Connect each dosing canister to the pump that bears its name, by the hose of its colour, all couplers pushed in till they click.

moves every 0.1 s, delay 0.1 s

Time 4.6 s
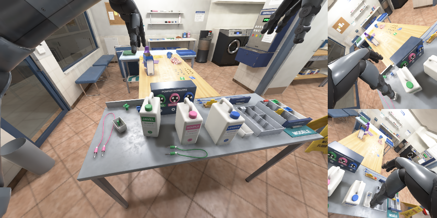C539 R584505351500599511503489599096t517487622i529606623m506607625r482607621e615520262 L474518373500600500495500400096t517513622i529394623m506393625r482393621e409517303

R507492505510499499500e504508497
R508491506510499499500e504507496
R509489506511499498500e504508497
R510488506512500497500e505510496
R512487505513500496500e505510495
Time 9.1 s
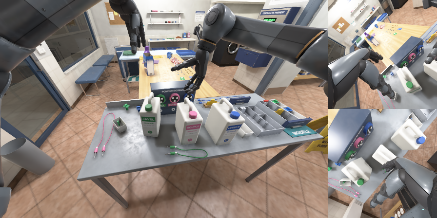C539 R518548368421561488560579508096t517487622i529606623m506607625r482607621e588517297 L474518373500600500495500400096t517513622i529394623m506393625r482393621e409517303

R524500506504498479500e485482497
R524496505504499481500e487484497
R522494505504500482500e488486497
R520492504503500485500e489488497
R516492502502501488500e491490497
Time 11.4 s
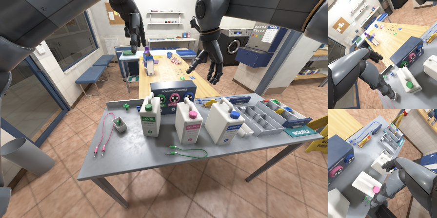C539 R538544372463593494592538515096t517487622i529606623m506607625r482607621e576504294 L474518373500600500495500400096t517513622i529394623m506393625r487460567e409517303

Rr505441478
Rr504441453
Rr502465449
hold
Rr500499491
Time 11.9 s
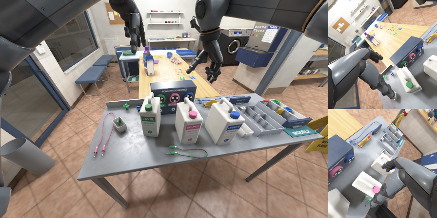C539 R538544372463593494592538515096t517487622i529606623m506607625r487540570e576504294 L474518373500600500495500400096t517513622i529394623m506393625r487460567e409517303

Rr500500497
R499503499500500498500t500504501i500496501m500496500 L500502501500502500500t500496501i500504501m500504500
R495512499501500493500t500510502i499491501m500490500 L500506503500508500500t500490502i499509501m500510500
R490522499502500489500t500511501i499489501m500488500 L500511505499514500500t500489501i499511501m500512500
R488531498502500487500t500512501i499488500m500488500 L499518508499519500500t500488501i499512500m500512500
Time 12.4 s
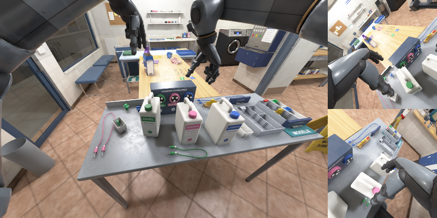C539 R537548372469595495594531515089t517494623i528599625m506600625r487540567e574503295 L474519374500600500486500401089t517506623i528401625m506400625r487460567e408518304

R488535498502500488500t500512500i499488500m500488500 L499527510499523500500t500488500i499512500m500512500
R488534499501500491500t500512500i499489500m500488500 L501536510499526500500t500488500i499511500m500512500
R491529499501500494500t500502500i500499500m500499500 L503543510499528500500t500498500i500501500m500501500
R495523499t501518499i499492500m500492499r500501498 L504547509499529500500t501482499i499508500m500508499r500500498e491523502
R499516499t500503500i500496500m500496500r500500499 L505548508499529500500t500497500i500503500m500504500r500500501
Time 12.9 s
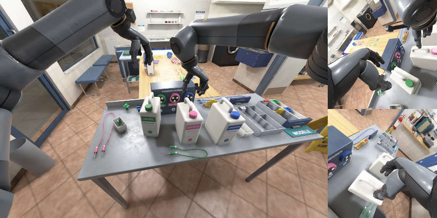C539 R532567371486599498598514515059t517510624i527585625m506586624r487540567e569506299 L476541379498600498438497422059t517490624i527415625m506414624r487460566e403531305

R500508499t500503500m500495500 L505545507500530499500t500497500i500504500r500500501
Rr500500501 L505539506500530499500t499504500r500500501
L504530506500529499500
L503522505501529499500
L503516504501529499500
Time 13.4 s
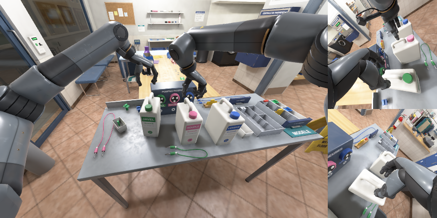C539 R532569371486599498598514515051t517513624i527581625m506581624r487540567e569507299 L478560382499600498408498462052t517487624i527419625m506419625r487460567e405541309

L503513504501527499500
L502510503501523499500
L501510502501518500500
R500500500 L501512502501513500500
L501512501500508500500
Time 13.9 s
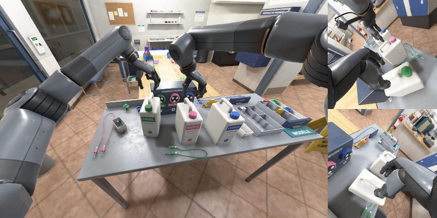C539 R532569371486599498598514515051t517513624i527581625m506581624r487540567e569507299 L479567384500600500400500505052t517488624i527419625m506419625r487460567e414545314

L500507500e502499501
hold
hold
L500500499500500500500
hold
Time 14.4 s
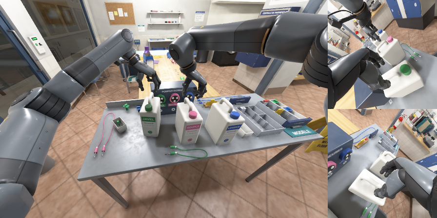C539 R532569371486599498598514515051t517513624i527581625m506581624r487540567e569507299 L479569384500600500400500509052t517488624i527419625m506419625r487460567e416545315

hold
R500511500 L500510500
R501522499 L500522499
R501529500 L501529500
R500531500 L501531500
R500527500 L501527500
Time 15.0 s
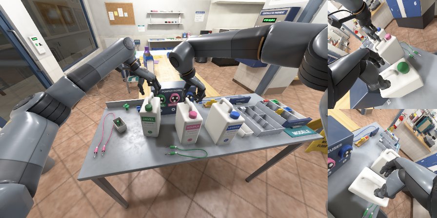C539 R532577371486599498598514515051t517513624i527581625m506581624r487540567e569510301 L479577384500600500400500509052t517488624i527419625m506419625r487460567e415550315

R500519499e498504503 L500519499
R500509499 L500510499
R500502499
hold
hold
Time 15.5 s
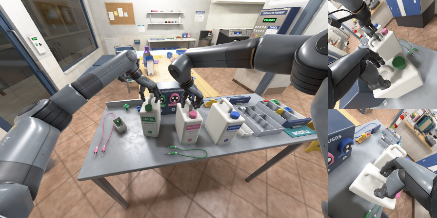C539 R532586371486599498598514515051t517513624i527581625m506581624r487540567e569512303 L479586384500600500400500509052t517488624i527419625m506419625r487460567e414554314

Rt500503500i500497500m500497500 Lt500497500i500503500m500503500
Rt500505500i500495500m500495500 Lt500495500i500505500m500505500
R500501500m500495500 Lt500495500i500505500m500505500
Rt500505500i500495500m500495500 Lt500496500i499505500m500505500
Rt500504500i500495500m500495500 Lt500496500i499506500m500505500
Rt500504500i500495500m500495500 Lt500496500i499506500m500505500
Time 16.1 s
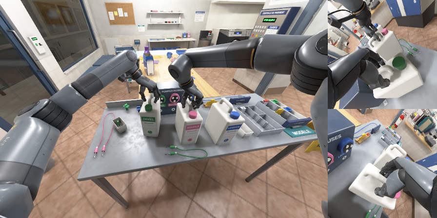C539 R532586371486599498598514515041t517518624i526576625m506575624r487540567e569512303 L479586384500600500400500509042t517483624i526424625m506424625r487460567e413554314

Rt500505500i500495500m500495500 Lt500496500i499506500m500505500
Rt500505500i500495500m500495500 Lt500496500i499506500m500505500
Rt500505500i500495500m500495500 Lt500496500i499506500m500505500
Rt500505500i500495500m500495500 Lt500495500i499506500m500505500
Rt500505500i500495500m500495500 Lt500495500i499506500m500505500
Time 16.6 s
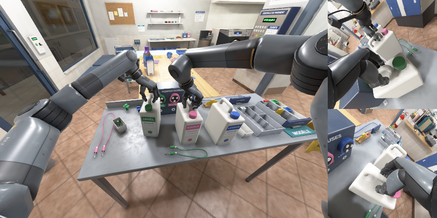C539 R532586371486599498598514515025t517525624i525568625m506567624r487540567e569512303 L479586384500600500400500509026t517477624i525435625m506433625r487460567e413554314

Rt500505500i499495500m500495500 Lt500495500i499507500m500505500
Rt500506500i499495500m500495500 Lt500495500i499507500m500505500
Rt500506500i499495500m500495500 Lt500495500i499507500m500505500
Rt500506500i499494500m500495500 Lt500494500i499507499m500505500
Rt500506500i499494500m500495500 Lt500494500i500502499m500505500
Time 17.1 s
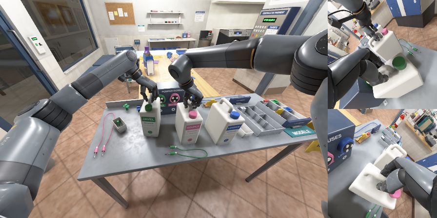C539 R532586371486599498598514515010t517533624i525560625m506559625r487540567e569512303 L479586384500600500400500509011t517469624i524443626m506441625r487460567e413554314

Rt500501499i499494500m500495500 Lt500494500m500505500
Ri499494500m500495500 Lt500494500m500505500
Rt500509498i500497499m500498499 Lt500494500m500505500
Rt502524492i499491495m500493495r500500498 Lt500497499i500503499m500501499
Rt505539481i499484491m500486491r500500497 Lt502482492i499513495m500508495r500500498
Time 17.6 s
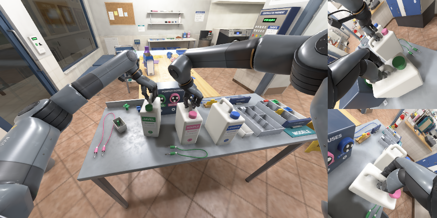C539 R531586371486599498598514515001t517534624i524552624m506552624r487540567e569512303 L479586384500600500400500509000t517461624i524442625m506448625r487460567e414554314

Rt508547470i498480488m500482487 Lt505466481i498522490m500516489r500500497
Rt508541473i498479488m500485490r500500497 Lt508458472i498529485m500522485r500500497
Rt508539475r500500497 L500497499t507461474m500519487r500500497
R503494500t508538476i498478488m500488492r500500497 L500491499t507463475m500518489r500500497
R502488500r500500497 L500485498m500517489r500500497
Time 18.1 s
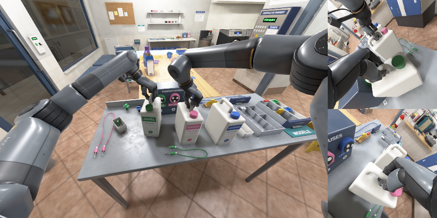C539 R531586371486599498598514515000t516543621i524551623m506546620r487541563e569512302 L479587384500600500400500509000t517455621i524444624m506451622r487460563e414554314

R502485500i498477487m500488492r500500497 L500481498r500500497
R501482499t508538475m500487491 L500478498t507462474i498526487m500518488r500500497
R505482499t508540474i498478489m500487492r500501498 L497478497502499499500
R510482498r500501498 L493478495502498499500r500499498
R515482497502501500500e506495496 L489481493502496499500e491491496
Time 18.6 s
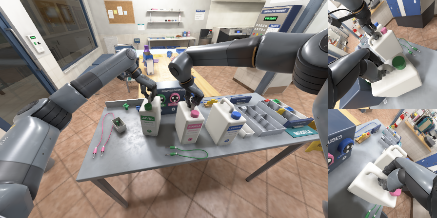C539 R533585370486599496598514515000t516544621i524553624m506547620r487541558e570511299 L478585383499600499400499508000t517456621i524444624m506451622r487460559e413553311

R518483498m500486491r500501499 L487473492501495499500
R522476499i498475487 L483474492500494499500r500499499
R524477498r500501499 L481479493501494499500
R521481498t508539473 L480486493501494500500
R517486497501501500500m500485490 L482485494501494500500
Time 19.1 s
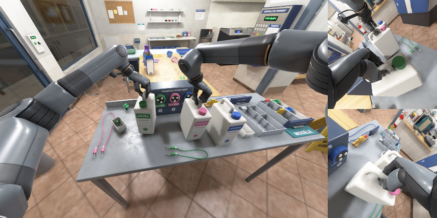C539 R544582373486599497598514514000t516544621i524553624m506548621r486542556e576511297 L469582384500600499400500498000t517456621i524444624m506451622r487458557e405551308

R512485495 L484484494501495499500
R507485493 L486484492501495499500
R503490492 L489483491501496499500
R500495490 L491483490501498499500
R500498490 L495488490501499499500
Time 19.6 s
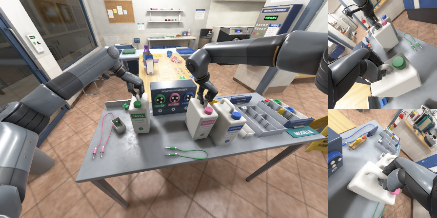C540 R549584374485599497598515513000t516544621i524553624m506547621r486543556e578512295 L461583384499600499401499489000t517456621i524444624m506451622r487458557e401551303

R501502489 L500495490
R502504490 L502498492
R503506491t508539474 L503498494e500499500
L504499494
R504502491 L505499494
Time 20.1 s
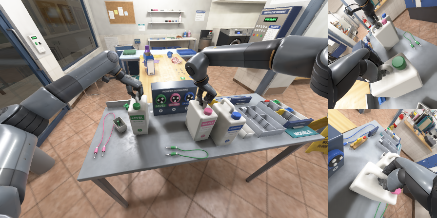C539 R549586376486599498598514513000t516545621i524553624m506547621r486543556e578513298 L460587385500600500401500488000t516456621i524445624m506451622r487458557e401553305

hold
L503498494
hold
hold
R502505496t504522490i499487495m500493496 L502504496t504479489i499513495m500509494
R501501498t499500500i500499500m500499500 L501501498t501500500i500501500m500501500
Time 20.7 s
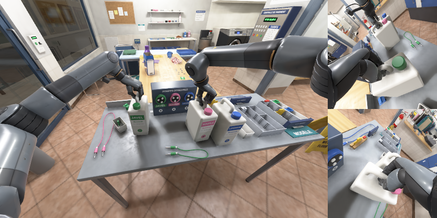C539 R549586376486599498598514513000t516545621i524553624m506547620r486543556e578514299 L460587386501600500401501488000t516456621i524445624m506451622r487458557e402553306

R500500499t500499500i500501500m500501500 L501500498t500501500i500499500m500499500
Rt500499499i500501499m500501499 L503500498i500498500m500498500
Rt500499499i500501499m500502499 Lt499499499i500497500m500497500
R501500497t499498500i500502500m500503500 Lt500498499i500496500m500497500
R501501498t499490501i501509500m500513502r500499504 L501502498t501505499i501491500m500488500r500501504
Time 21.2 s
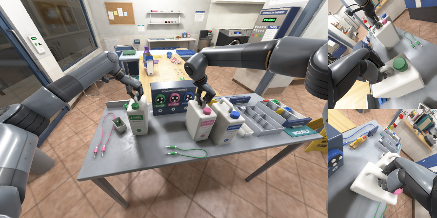C539 R548586377486599498598514513000t517542621i524556624m506549620r486543556e577514301 L460586387501600501401501488001t516463623i524444624m506448623r487458557e402553307

R501500498t499483502i501514500m500523503r500499505 Lt501513499i501486500m500482501r500501505
Rt500479502i502517501m500531503r500500506 Lt501521500i502483501m500479502r500501505
R501496498t500479501i502517500m500533500r500499506 L500498498t501523500i502483501m500481502r500501506
R500485500i501512500m500515500 L498487499t500513501i501490501
R499476500t500492500m500501501r500499504 L498478499t500505501i500495500m500494500
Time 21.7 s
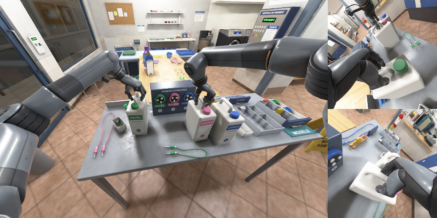C539 R548585377486599498598514513041t517521623i526575625m506581624r487542563e576514301 L460585387501600500401501488042t517483623i526424625m506425625r487460563e401553307

R499474500m500494501 L499476499t500500501
R500479499m500495501 L500480499t500499500r500500501
L501490500
R501498500
R501500501
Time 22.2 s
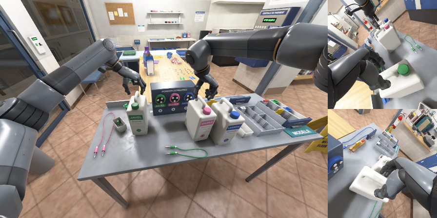C539 R548574377486599498598514513052t517512623i527581624m506582624r487541567e576511299 L460575387500600500401500488052t517488624i527419625m506419625r487460566e403549309

L500500500
Lt514489500i501494500m500493500r500502506
Lt522474499r500497511
Lt520463491r500497511
L500500500t514456478i500498500r500495512
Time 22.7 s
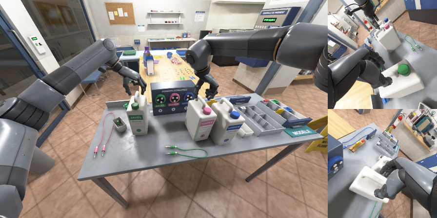C539 R548574377486599498598514513052t517512623i527581624m506581624r487541567e576511299 L460575387500600500401500488047t529478624i527415625m506414625r487461572e403549308

Lt507458470r500494511
Lt502467470r500493511
Lt501481480r499491511
Lt502491488r499490510
Lt504497494r499489510
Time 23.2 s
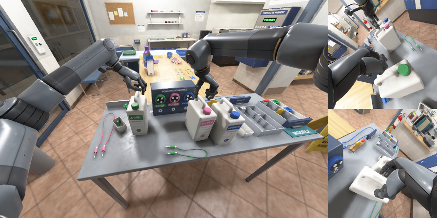C539 R548574377486599498598514513052t517512623i527581624m506581624r487541567e576511299 L460575387500600500401500488000t544421589i527413625m506412625r487451591e403549308

Lt504498496r499488509
Lt504498496r499488508
Lt504498496r499490506
Lt504498496r499493506
Lt504498496r500495505
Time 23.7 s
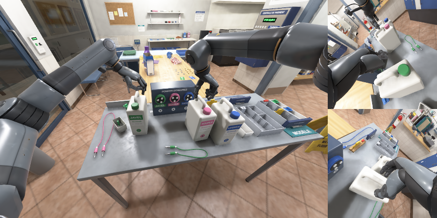C539 R548574377486599498598514513052t517512623i527581624m506581624r487541567e576511299 L460575387500600500401500488000t550416581i527413625m506412625r485433605e403549308

Rt500495501i501506502m500490496 Lt504498496r500496505
Rt500486501i501515502m500475483 Lt503498495r500496504
Rt500479499i502520499m500468465 Lt503498495r500495504
Rt501480497i502517497m500476460 Lt502498495r500495504
Rt500488498m500488473 Lt502498495r500495504
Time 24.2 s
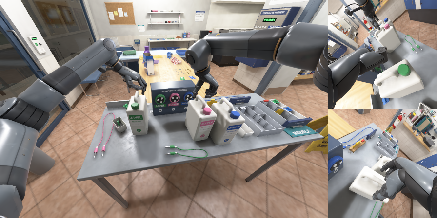C539 R548574377486599498598514513060t517500624i528596626m506556606r487541567e576511299 L460575387500600500401500488000t556413574i527413625m506412625r485425613e403549308

Rt500494499m500496489 Lt501498495r500495503
Ri500501500m500498493 Lr500495503
Lr500494503
R496501497501498500500t500504501i499490501 L500497501500497500500r500495503
R487503491503493500500t500510502i499488502e502492494 L499490504500492501500r500495502
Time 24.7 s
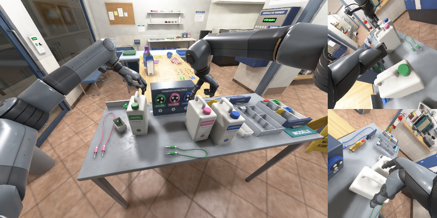C539 R548574377486599498598514513071t517487622i529606623m506544576r487541567e576511299 L460575387500600500401500488000t558410567i527413625m506412625r484417619e403549308

R477504484505488501500t500515502i499489501 L498484507500486501500
R469506478506485501500t500515501i499489500 L497480509501481500500
R464510475507482502500t500511500i499489500 L497479510501477501500e495488496
R457515470508478504500t500509499i500495501 L498481512500474501500e496486496
R456526465508475506500t500511500 L498486513501472501500
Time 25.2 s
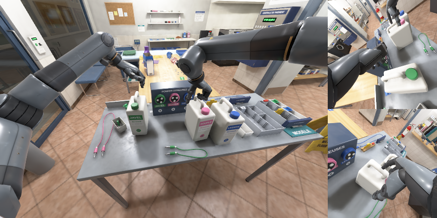C539 R536577369485599506592512537051t517505624i529601623m506544575r487541567e578505294 L458567391499600500408499460000t558410567i527413625m506412625r484412621e401545307

R462531467509474509500t500511500 L497493512501471501500
R475535470508476511500t500511500 L501500511500471500500
R488546469505478511500t500509500 L506507510500472500500
R499561466500480512500t500507500e524521498 L508511509500472500500
R506572465495481513500t500505500 L510511510500471500500
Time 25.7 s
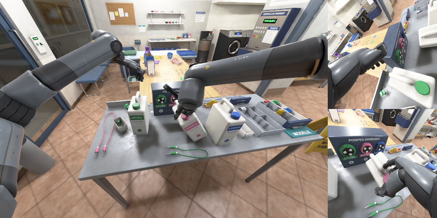C539 R517589354467593515562509578033t517520624i528597624m506543573r487541567e589506290 L459565398498600499442498419000t558410567i527413625m506412625r484412621e402542307

R510559476497482515500t500505498i499492500m500500499r500501500 L513507513500471500500
R512549480499481516500t502521493i498473497m500500497r500500497 L510503511500472500500
R510547478500483515500t504536484i496453489r500500497 L501507505501474499500
R508547478498487511500t499493502i500504500m500500502r500500501 L494521501502479499500e501504501
R506549483496491507500t498482506i501512502m500500503 L493539501501487499500
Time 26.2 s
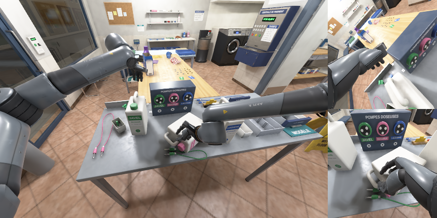C539 R517616339442581500525517595000t519543617i526568623m506544572r487541564e602521285 L461569401499600499492499400000t558410567i527413625m506412625r484412621e403542308

R498502504500500501500t498476507i501509503 L499491503499506500500 B500500500
Rt499489502r500500502
Ri499493500r500500502 L505485500
Ri500497500 L502502498
Rr500501502
